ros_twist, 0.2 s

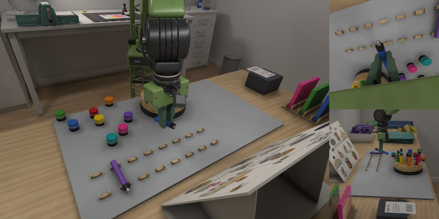R 950 114 81, 3 5 -100, 58 -81 -3, 14. Base. Camera 1386 93 442, -82 3 -57, -1 100 6

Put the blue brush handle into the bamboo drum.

twist: {linear: {x: -0.095, y: -0.031, z: 0.085}, angular: {x: 0.44, y: -0.55, z: 0.08}}
gripper: {position: 0.000}
cmd_vel: {linear: {x: 0.000, y: 0.000}, angular: {z: 0.00}}
